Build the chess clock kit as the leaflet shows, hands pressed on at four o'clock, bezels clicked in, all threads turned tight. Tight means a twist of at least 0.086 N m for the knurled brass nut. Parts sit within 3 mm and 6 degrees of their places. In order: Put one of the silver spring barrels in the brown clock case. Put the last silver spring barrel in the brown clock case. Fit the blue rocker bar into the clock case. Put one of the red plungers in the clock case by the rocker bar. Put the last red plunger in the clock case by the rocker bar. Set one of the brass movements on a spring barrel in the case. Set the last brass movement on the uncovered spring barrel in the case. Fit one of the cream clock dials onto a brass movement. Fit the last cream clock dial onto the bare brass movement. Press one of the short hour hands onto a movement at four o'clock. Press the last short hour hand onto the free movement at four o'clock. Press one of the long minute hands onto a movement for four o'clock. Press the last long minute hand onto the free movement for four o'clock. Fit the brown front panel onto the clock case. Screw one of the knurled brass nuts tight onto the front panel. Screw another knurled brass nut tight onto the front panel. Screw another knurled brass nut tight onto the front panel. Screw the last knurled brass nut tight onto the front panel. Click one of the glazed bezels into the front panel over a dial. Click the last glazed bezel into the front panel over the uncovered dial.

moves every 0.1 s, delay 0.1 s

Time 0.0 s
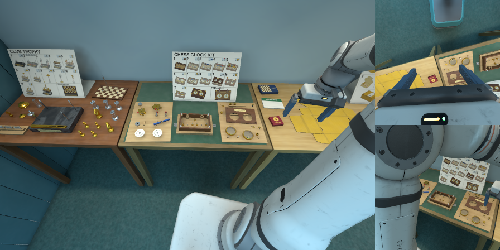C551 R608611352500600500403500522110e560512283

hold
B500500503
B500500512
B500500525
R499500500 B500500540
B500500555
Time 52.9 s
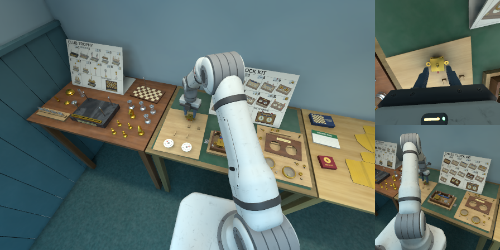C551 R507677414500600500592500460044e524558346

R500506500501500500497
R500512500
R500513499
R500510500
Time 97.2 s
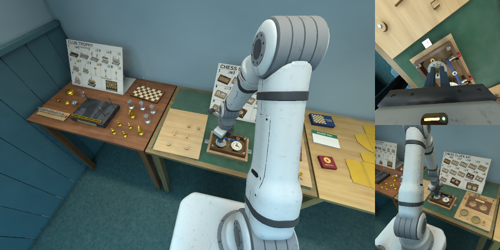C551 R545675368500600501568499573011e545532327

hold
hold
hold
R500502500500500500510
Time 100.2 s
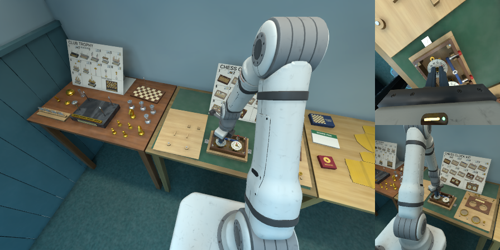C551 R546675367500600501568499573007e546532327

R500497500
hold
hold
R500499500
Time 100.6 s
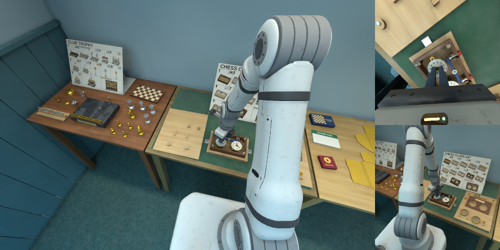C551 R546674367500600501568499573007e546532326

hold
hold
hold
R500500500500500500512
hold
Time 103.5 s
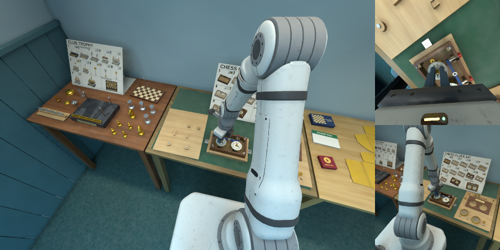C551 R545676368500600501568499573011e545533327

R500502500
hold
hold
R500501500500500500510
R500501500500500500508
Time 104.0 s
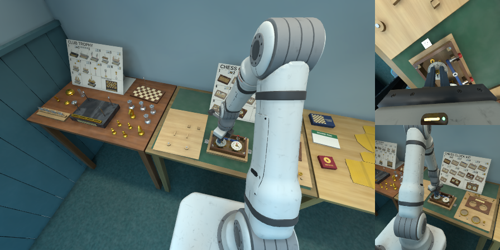C551 R545676368500600501568499573011e545533327

hold
hold
R501494499
R504483500
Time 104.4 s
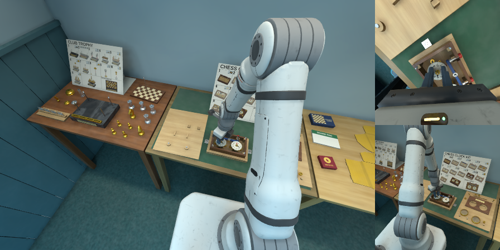C551 R545675368500600501568499573019e545532327

R515479501500497500500
R533482504500490500500
R546489506500484500500
R552495506500480500500
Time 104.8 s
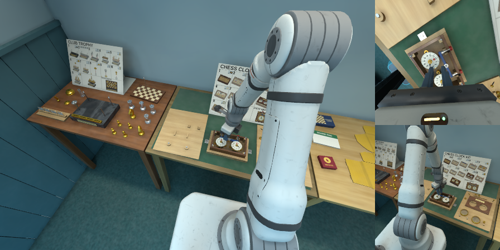C551 R560668370500600501555499584019e552529322

R552498506500478499500
R552500506499478499500
R553500507499478500500
R553500506500477500500
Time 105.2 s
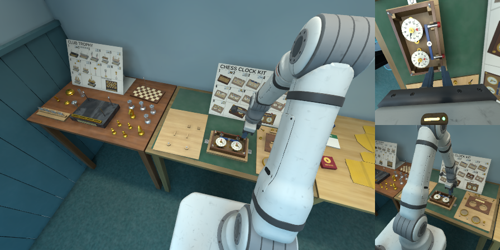C551 R583667372499600500525500597019e565531322

R552500506500477499500
R552500506500477499500
R552500506500477499500
R552500506500478499500
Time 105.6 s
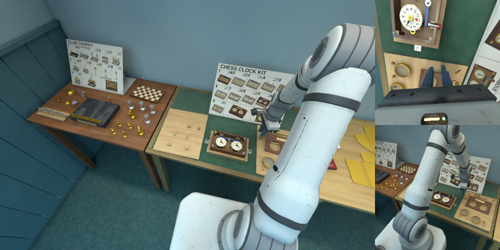C551 R603668374499600500495500600019e577536323

R552500506500478500500
R552499507500478500500
R552499507500477499500
R552500506500477499500
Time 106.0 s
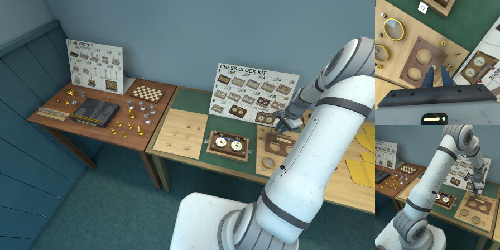C551 R626667377499600500462500592019e588542323

R552500506500478500500
R552500506500478500500
R550504506500477499500
R548511506500478499500
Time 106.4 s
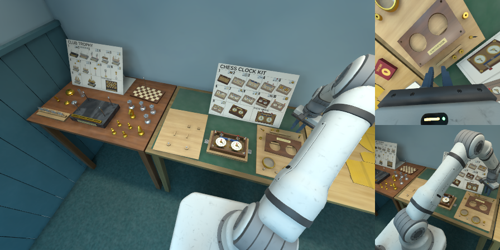C551 R651669380499600500430500572019e600552324

R539518505500483500500
R523523503500491500500
R510520501
hold
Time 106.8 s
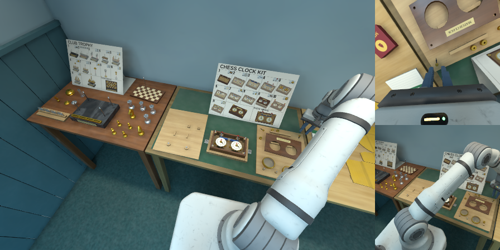C551 R660677381499600499422500563019e608564327

hold
hold
R500500500
R500504500
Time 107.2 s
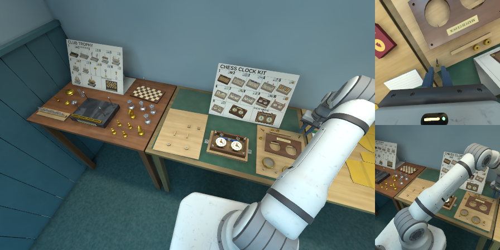C551 R660677381499600500422500563019e608564327

R500509500
R500513500500499500500
R500514500
R500512500
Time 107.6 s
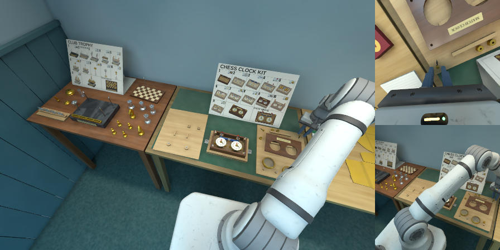C551 R660682381499600500422500562019e609567328

R500509500
R500506500
hold
hold
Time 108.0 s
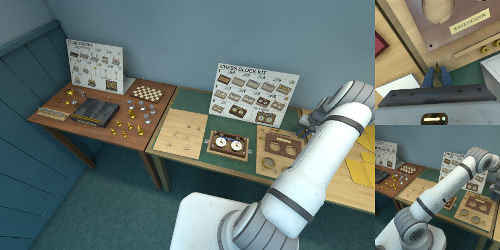C551 R660685381499600500422500562019e609569328

hold
hold
R500500500500500500482
hold
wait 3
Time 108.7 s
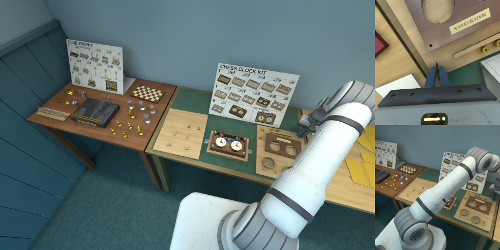C551 R660685381499600500422500562009e609569328

hold
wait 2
R499487500
R497474499501499500500
R488464498501495500500
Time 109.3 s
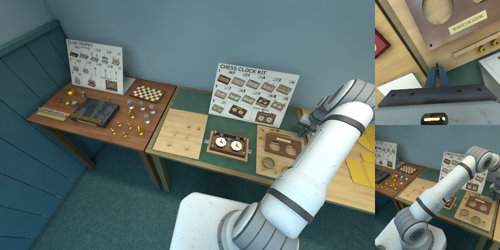C551 R659678381500600501421499561009e608565327

R477463496500489500500
R465472496499475500500
R457485494499462500500
R453494494500456500500
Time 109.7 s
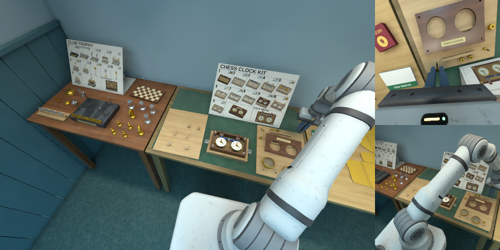C551 R643668379500600500403500523009e598551324

R452498494500455500500
R452500493500455500500
R452500493500456500500
R452500494500456500500
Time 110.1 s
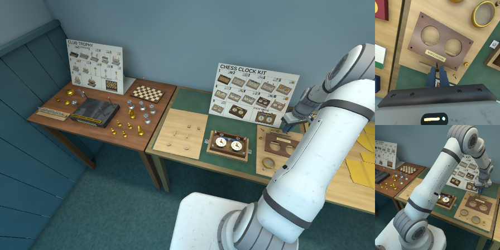C551 R622668376501600501409501458009e588542323

R453500494500455500500
R453500494500455500500
R452500493500455500500
R452499493499455500500
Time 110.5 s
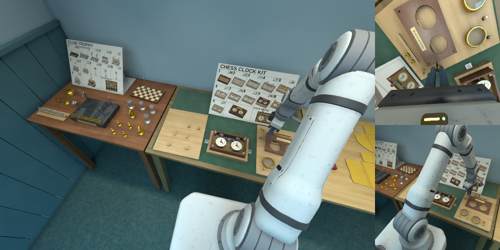C551 R604668374501600501449501414009e577536323

R452499494499455500500
R452500494500456501500
R452500493500456501500
R453500493500455500500
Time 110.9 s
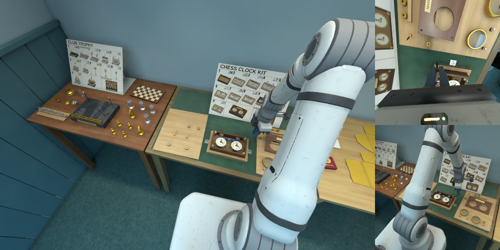C551 R583668371500600501513500401009e566531322

R453500494500455500500
R452500493500456500500
R452500493500456500500
R453501493500456500500
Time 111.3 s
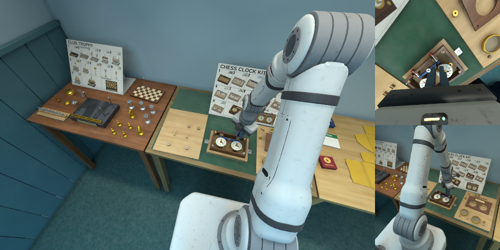C551 R563668369501600501572500431009e555529321

R456502494500459501500
R465505496500471501500
R476507497500483500500
R488506498500492500500
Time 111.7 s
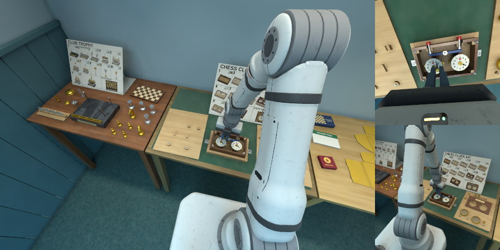C551 R547670367500600501595500469009e546529322

R496502499
hold
hold
R500503501499501500500
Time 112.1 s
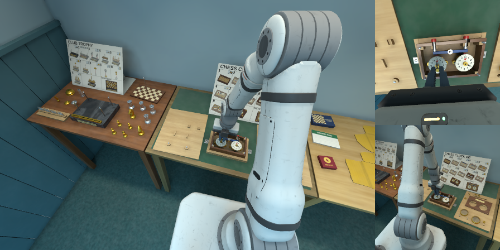C551 R546670367500600501596500471009e546529323

R500506501
R500509501
R500509500
R500508500
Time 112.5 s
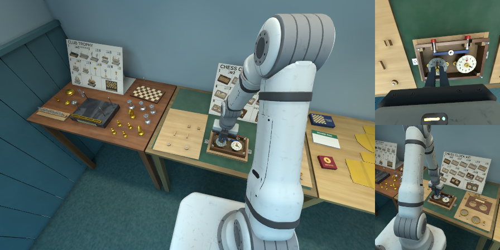C551 R546674367500600500596500471009e546531326

R500507500
R500507500
R500508500
hold
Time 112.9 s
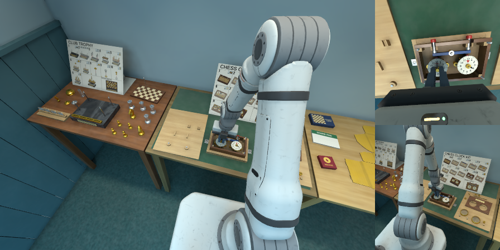C551 R546675367500600501596500471009e546532327

R500507500499500500500
R500502500
R500498500
R500497500
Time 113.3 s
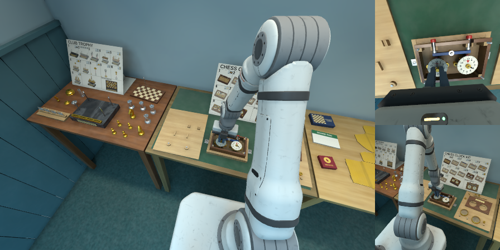C551 R546674367500600500596500471009e546532326

R500497500
hold
hold
R500501500
R500502500
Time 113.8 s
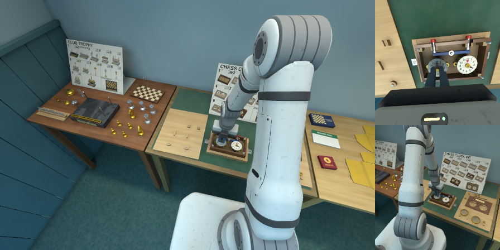C551 R546674367500600500596500471009e546532326

R500502500
hold
hold
R500500500500500500510
R500500500500500500507
